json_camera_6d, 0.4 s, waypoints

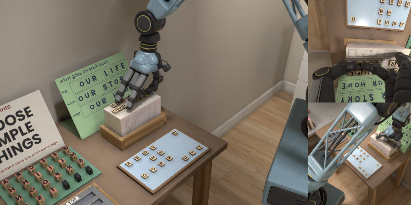R -34 -30 1289, -8 88 47, -70 29 -65, 10, tips 0 -19 157, 30 105 171, 0 15 159, -30 105 171. Camera 1608, -2 -83 -56
{"arm": {"position": [-0.034, -0.030, 1.289], "rotation": [0.711, 0.379, -0.592, -0.699, 0.290, -0.654], "gripper": 0.010, "thumb": [0.000, -0.019, 0.157], "index": [0.030, 0.105, 0.171], "middle": [0.000, 0.015, 0.159], "ring": [-0.030, 0.105, 0.171]}}

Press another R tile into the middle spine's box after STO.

{"arm": {"position": [-0.034, -0.031, 1.289], "rotation": [0.711, 0.379, -0.593, -0.699, 0.290, -0.653], "gripper": 0.014, "thumb": [0.000, -0.021, 0.157], "index": [0.030, 0.105, 0.171], "middle": [0.000, 0.018, 0.159], "ring": [-0.030, 0.105, 0.171]}}
